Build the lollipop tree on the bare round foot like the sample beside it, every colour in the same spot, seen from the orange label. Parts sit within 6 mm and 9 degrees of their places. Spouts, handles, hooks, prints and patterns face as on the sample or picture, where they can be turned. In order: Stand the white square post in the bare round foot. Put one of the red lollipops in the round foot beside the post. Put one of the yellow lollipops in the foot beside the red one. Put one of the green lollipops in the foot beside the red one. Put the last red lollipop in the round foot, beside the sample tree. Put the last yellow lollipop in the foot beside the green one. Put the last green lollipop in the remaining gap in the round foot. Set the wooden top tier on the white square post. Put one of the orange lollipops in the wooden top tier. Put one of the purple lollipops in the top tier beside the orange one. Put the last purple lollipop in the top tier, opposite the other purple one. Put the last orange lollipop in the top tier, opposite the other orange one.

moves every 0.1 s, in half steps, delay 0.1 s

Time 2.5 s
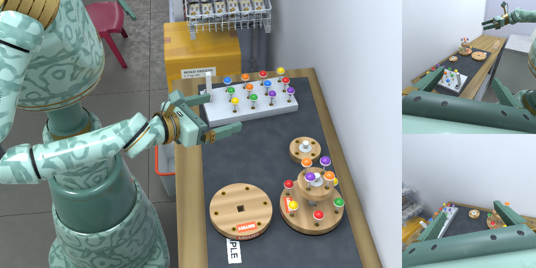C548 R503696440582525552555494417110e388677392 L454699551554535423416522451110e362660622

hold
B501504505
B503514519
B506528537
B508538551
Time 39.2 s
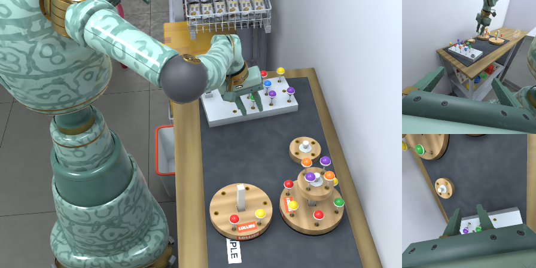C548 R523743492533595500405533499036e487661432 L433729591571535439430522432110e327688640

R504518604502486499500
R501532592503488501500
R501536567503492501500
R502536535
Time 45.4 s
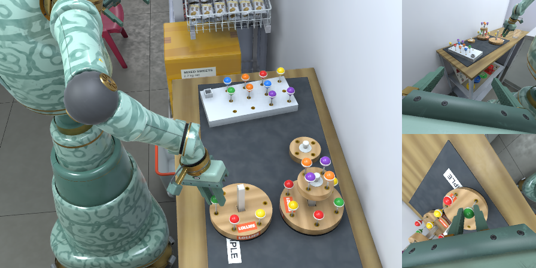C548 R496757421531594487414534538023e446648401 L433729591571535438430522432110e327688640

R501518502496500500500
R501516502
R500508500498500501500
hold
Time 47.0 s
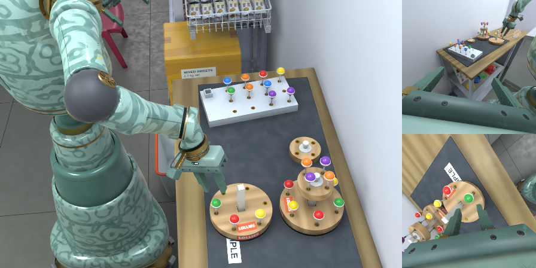C548 R497750431531594485412534532036e446646402 L433729591571535438430522432110e327688640

R536488608502482499500
R534494609502482499500
R534496609502482499500
R535496610500482500500
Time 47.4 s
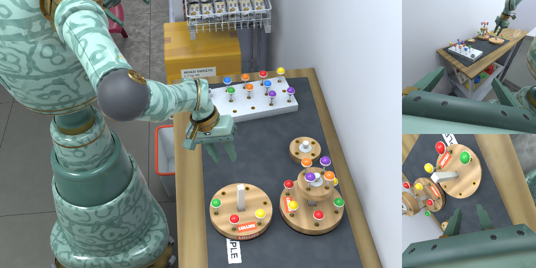C548 R505748454533594491408534520036e461652408 L433729591571535438430522432110e327688640

R534496609500482500500
R534496609502482499500
R534496609502482499500
R534496609502482499500e570518570
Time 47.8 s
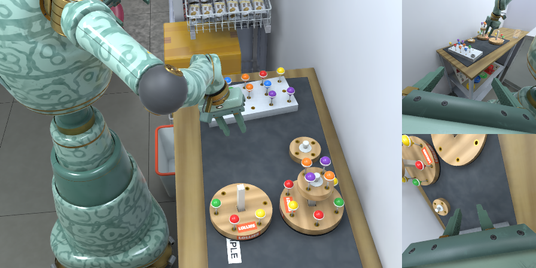C548 R513747478534594495406534508036e477659420 L433729591571535439430522432110e327688640

R534496609502482499500e566512576
R536496608502482499500e559514580
R533498607502482499500
R533496607502482499500
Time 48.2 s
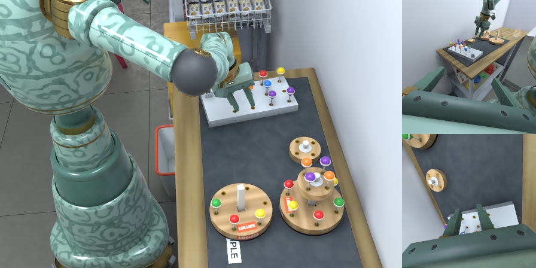C548 R520746501535594500406535496036e490663437 L433729591571535438430522432110e327688640

R534494609502482499500
R533496607500482500500
R533498607502482499500
R532502605502482499500
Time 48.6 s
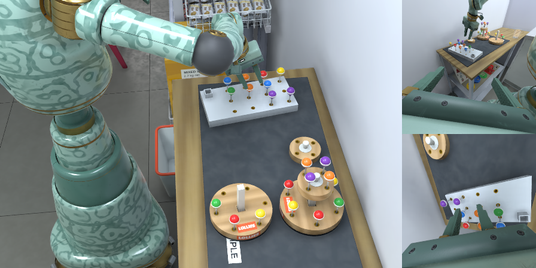C548 R528746524534594505408535484036e498665456 L433729591571535439430522432110e327688640

R529514600502484499500
R525526586502486499500
R519532553502490499500
R511530521
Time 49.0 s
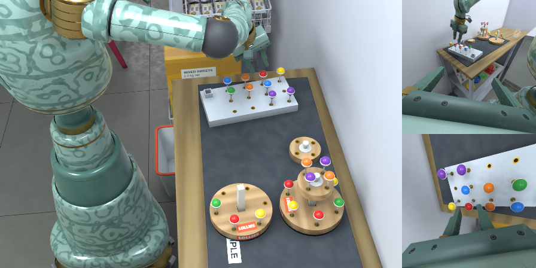C548 R533750542534594509410535474036e500670472 L433729591571535438430522432110e327688640

R505520502
hold
hold
hold
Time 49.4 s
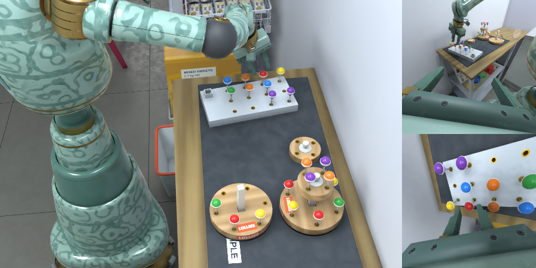C548 R534753542534594510410535474036e499672473 L433729591571535438430522432110e327688640

R499500498
hold
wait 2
R503510501
R505520502
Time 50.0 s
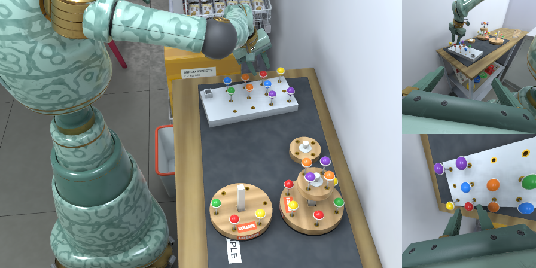C548 R534753542534594510410535474036e499672473 L433729591571535438430522432110e327688640

R508526503
R510526502
R507522501500498500500
R503518501
